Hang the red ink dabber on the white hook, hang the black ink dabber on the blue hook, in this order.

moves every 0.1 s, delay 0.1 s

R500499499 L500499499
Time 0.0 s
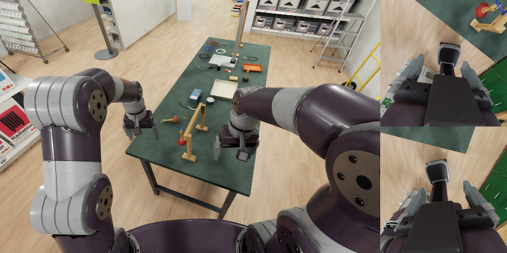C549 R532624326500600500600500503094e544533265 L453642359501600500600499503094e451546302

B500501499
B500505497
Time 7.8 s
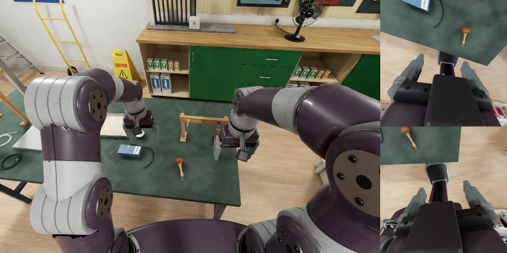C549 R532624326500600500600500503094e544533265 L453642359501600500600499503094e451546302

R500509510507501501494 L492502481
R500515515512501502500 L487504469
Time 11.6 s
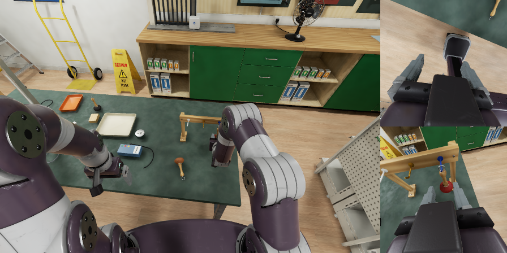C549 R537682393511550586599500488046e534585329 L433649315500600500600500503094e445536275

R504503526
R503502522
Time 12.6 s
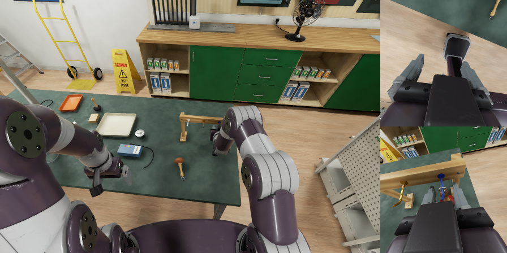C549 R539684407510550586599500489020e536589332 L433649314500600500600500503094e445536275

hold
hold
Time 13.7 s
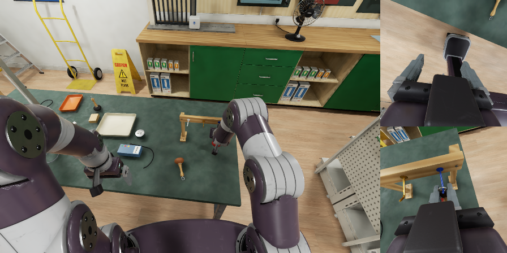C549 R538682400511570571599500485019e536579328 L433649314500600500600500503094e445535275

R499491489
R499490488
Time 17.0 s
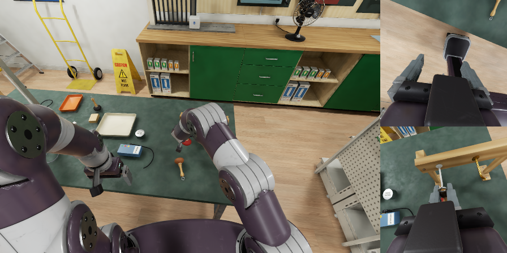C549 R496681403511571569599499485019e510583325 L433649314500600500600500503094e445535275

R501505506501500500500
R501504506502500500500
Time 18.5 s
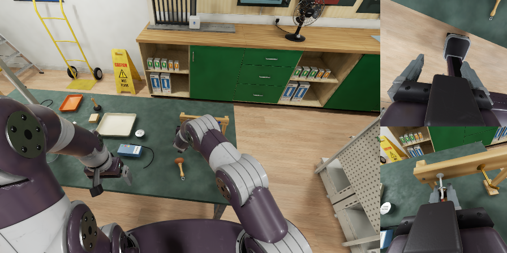C549 R497684411513551585599500485046e508596328 L433649314500600500600500503094e445535275

hold
R501498496
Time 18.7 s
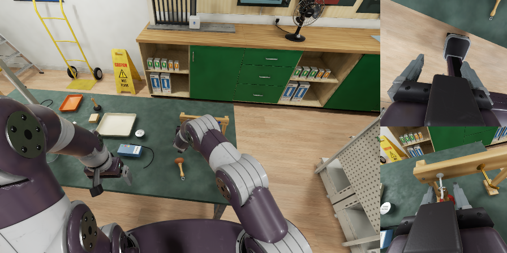C549 R497684411513551585599500485046e508596328 L433649314500600500600500503094e445535275

R500498489
R498498484
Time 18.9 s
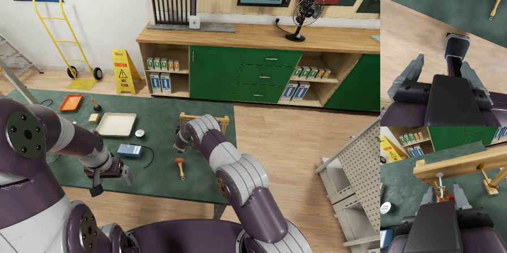C549 R497684409513551585599500485046e508595327 L433649314500600500600500503094e445535275

R498498482
R498498479
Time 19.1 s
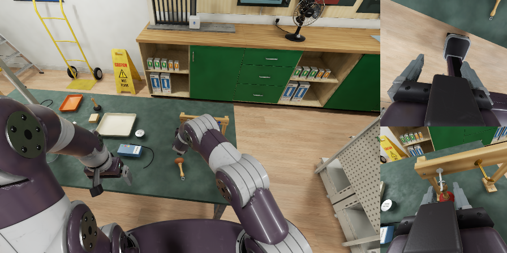C549 R496684405513551585599500485046e507593326 L433649314500600500600500503094e445536275

R497498475
R497498470
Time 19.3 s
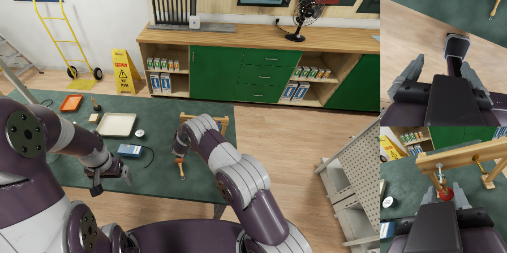C549 R496683400513551585599500485046e506591324 L433649314500600500600500503094e445535275

R496497465
R496497467
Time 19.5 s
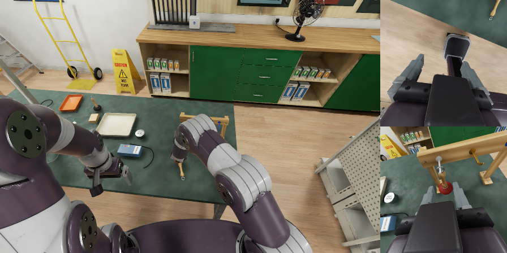C549 R495683393512551585599500486046e503589321 L433649314500600500600500503094e445536275

R497497475
R499498485
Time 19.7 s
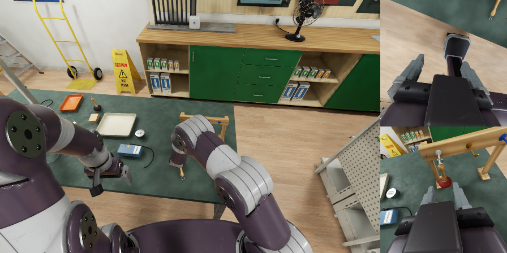C549 R494682388512550586599500486046e502587318 L433649314500600500600500503094e445536275

R501500493
hold
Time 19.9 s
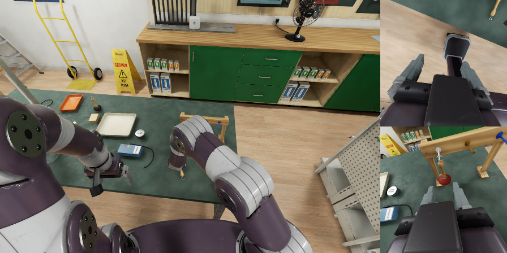C549 R494682386513551585599500485046e501587318 L433649315500600500600500503094e445536275

R501499499
hold
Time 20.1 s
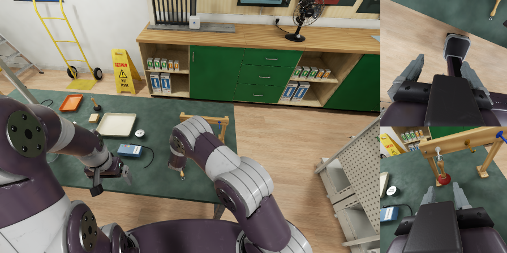C549 R494682386513551585599500485046e501587317 L433649314500600500600500503094e445536275

hold
hold
R500499499
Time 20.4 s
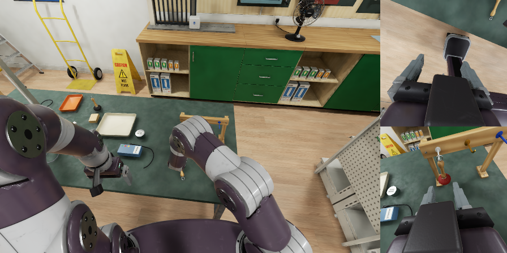C549 R494682386513551585599500485046e501587318 L433649314500600500600500503094e445536275

hold
hold
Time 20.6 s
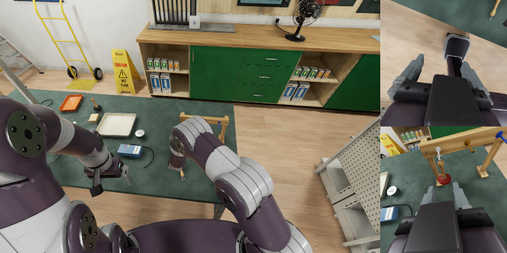C549 R493682386513551585599500485046e501587317 L433649314500600500600500503094e445536275

hold
B501501500
B504505501
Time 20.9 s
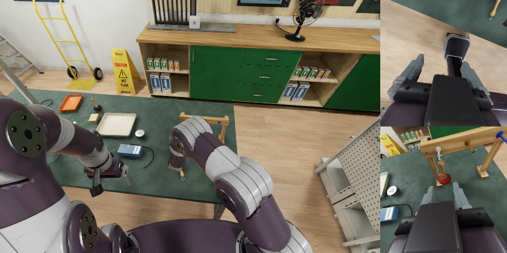C549 R493682386513551585599500485046e501587318 L433649315500600500600500503094e445536275

B508511502
B513517504
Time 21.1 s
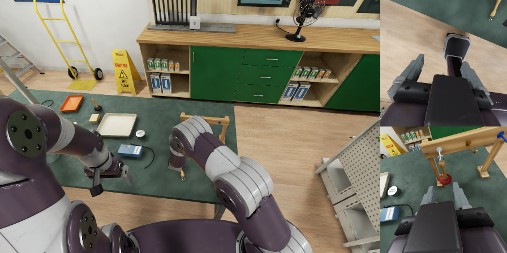C549 R493682386512550585599500485046e500587318 L433648315500600500600500503094e444536276

B517522505
B521527506
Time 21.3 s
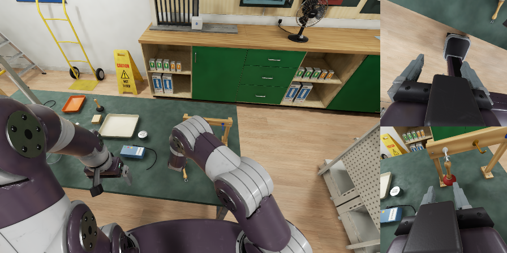C549 R493682386513550585599500485046e500587318 L433649315500600500600500503094e445536276

B525533507
B529538508
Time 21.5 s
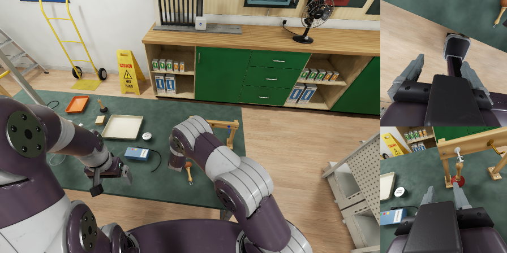C549 R493682386513551585599500485046e500587318 L433649315500600500600500503094e445536276

B532542509
B535545510
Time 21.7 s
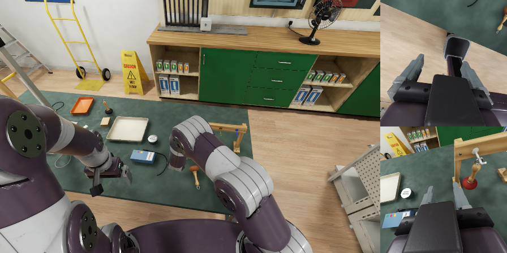C549 R493682386513551585599500485046e500587318 L433649315500600500600500503094e445536276

B538549511
B540553511
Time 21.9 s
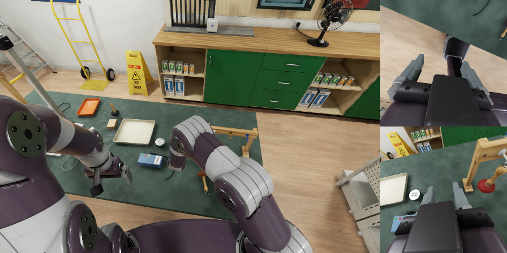C549 R493682386513551585599500485046e500587318 L433649315500600500600500503094e445536276

B542555512
B543557512
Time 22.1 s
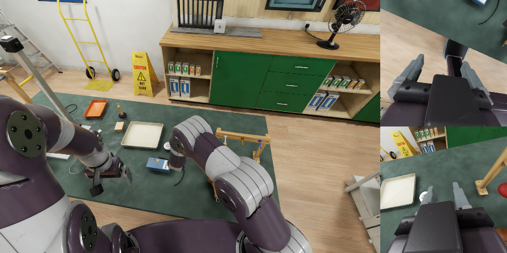C549 R493682386513551585599500485046e501587318 L433649315500600500600500503094e445536275

B544558513
B545559513
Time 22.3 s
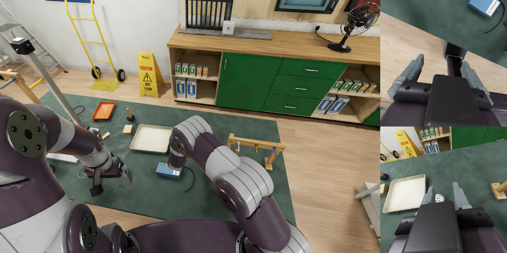C549 R493682386513551585599500485046e501587317 L433649315500600500600500503094e445536275

B545560513
B545559513
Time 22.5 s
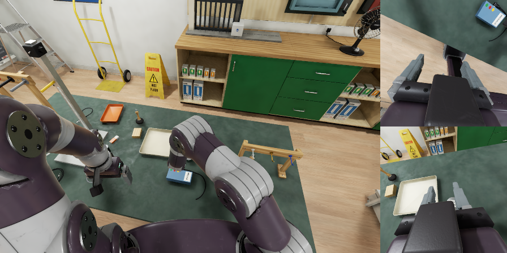C549 R493682386513551585599500485046e501587317 L433649314500600500600500503094e445536275

B544558512
B543557512
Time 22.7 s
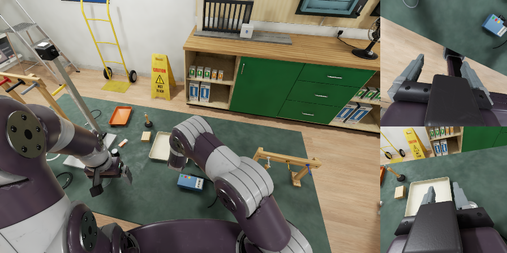C549 R494682386513551585599500485046e501587317 L433649314500600500600500503094e446536275

B541555512
B540552511
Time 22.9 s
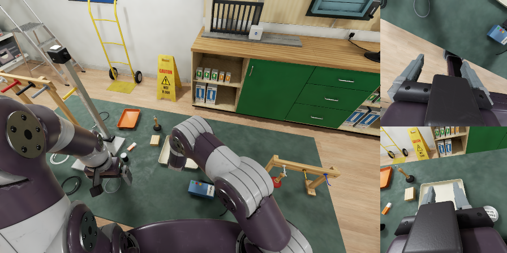C549 R494682386513551585599500485046e501587317 L433649314500600500600500503094e446535275

B537548510
B534545510
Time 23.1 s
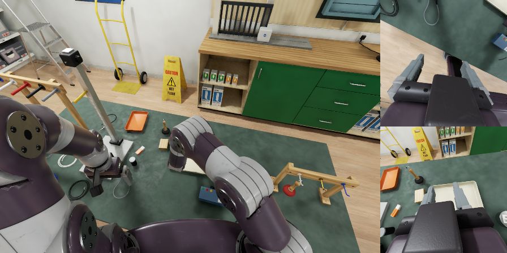C549 R494682386513551585599500485046e502587317 L434649314500600500600500503094e446535275

B531541509
B528536508
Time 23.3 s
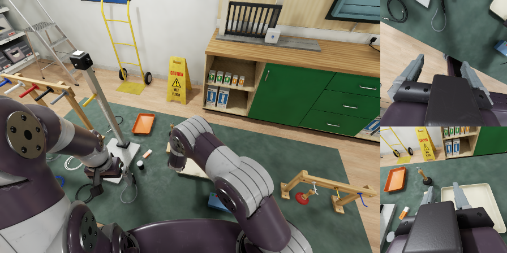C549 R494682386513551585599500485046e504587315 L434649314500600500600500503094e448535273

B524531507
B520527506
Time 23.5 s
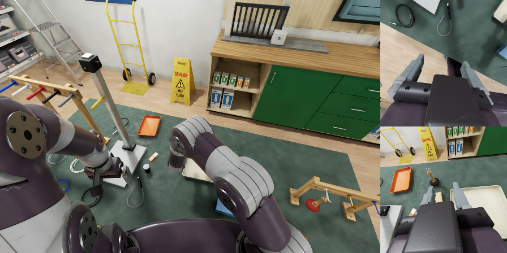C549 R494682386513551585599500485046e502587317 L434649314500600500600500503094e446535274

B516521505
B512515503
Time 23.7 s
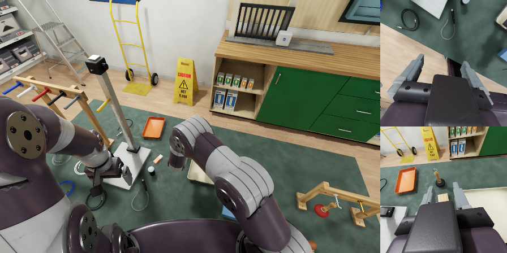C549 R494682386513551585599500485046e502587317 L434649314500600500600500503094e446535274

B508510502
hold
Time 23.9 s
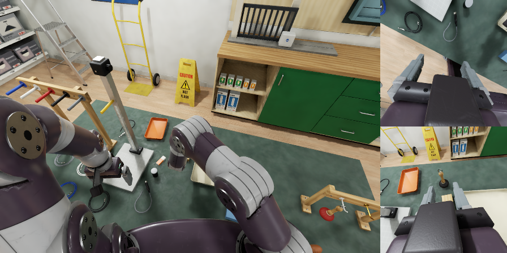C549 R494682386513551585599500485046e502587317 L434649314500600500600500503094e446535274

hold
hold
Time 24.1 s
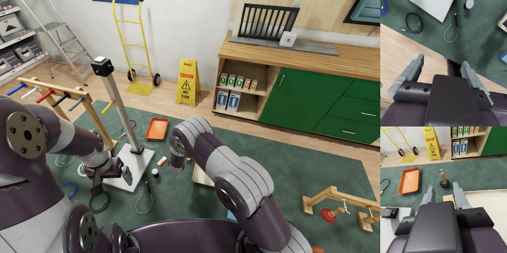C549 R494682386513551585599500485046e502587317 L434649314500600500600500503094e446535274

hold
hold
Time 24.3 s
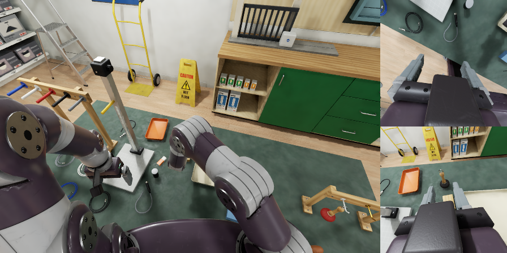C549 R493682386513550585599500485046e501587318 L433649314500600500600500503094e445535275

hold
R500505504499500500500
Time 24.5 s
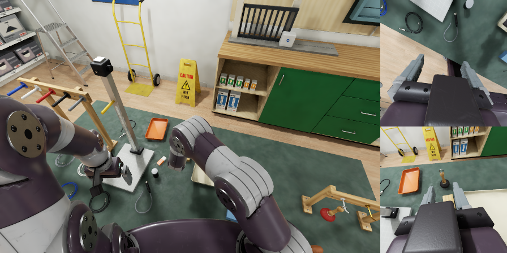C549 R493682386513551585599500485046e501587317 L433649315500600500600500503094e445536275

R500512508498501500500
R500522513497501501500
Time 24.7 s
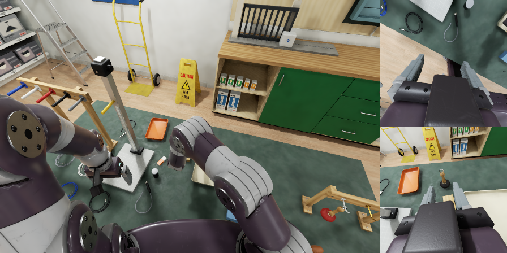C549 R493685388513552584599500485046e501589319 L433649314500600500600500503094e445536275

R499528517496502501500
R499530519495502501500
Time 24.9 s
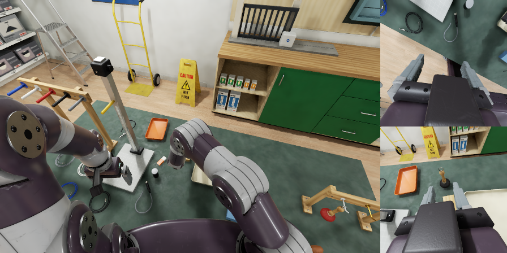C549 R493691392514554583599500483046e501595321 L433649315500600500600500503094e445536275

R498528518496501501500
R499522514497500501500
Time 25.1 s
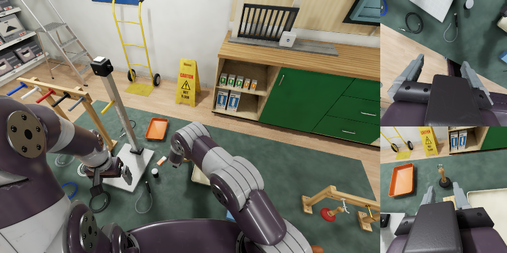C549 R492697396515557581598500482046e501601324 L433649314500600500600500503094e445536275

R500514509498500501500
R500506504
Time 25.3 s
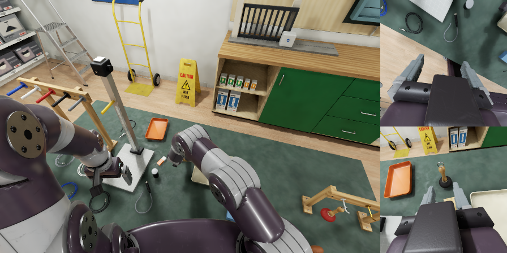C549 R492701398515558580598500481046e502605325 L433649314500600500600500503094e445535275

hold
hold
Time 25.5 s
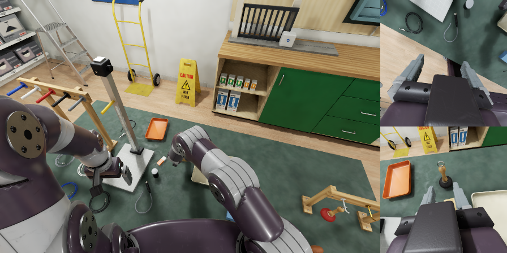C549 R492702399515558580598500481046e502606325 L433649314500600500600500503094e445535275

hold
R503501507
R505502516499500500500
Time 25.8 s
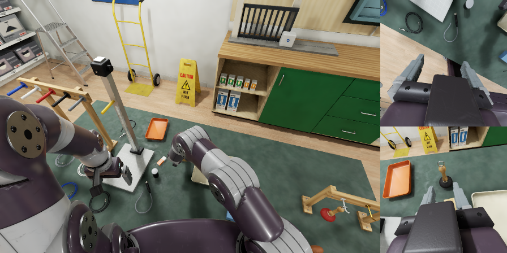C549 R492702399515559580598500482046e502606326 L433649314500600500600500503094e445536275

R507503525
R508503529500500500500
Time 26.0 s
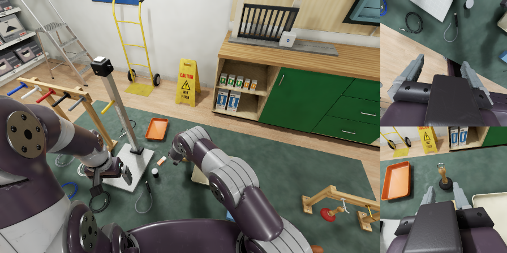C549 R493702403515559579598500481046e504609328 L433649314500600500600500503094e445536275

R507504528
R506503524
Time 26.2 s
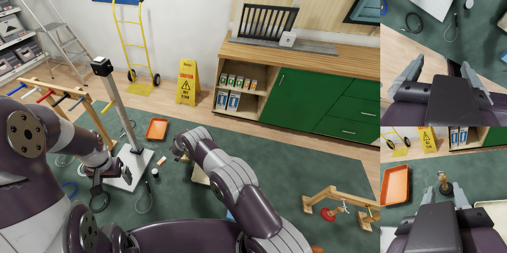C549 R495704410516559579598499481046e506613329 L433649314500600500600500503094e445535275

R505501520
R503500516
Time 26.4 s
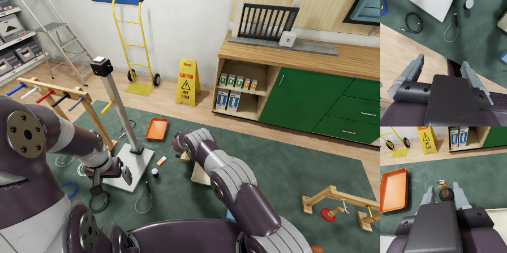C549 R496705414516559579598499481046e508616331 L433649314500600500600500503094e445535275

R502500509
hold
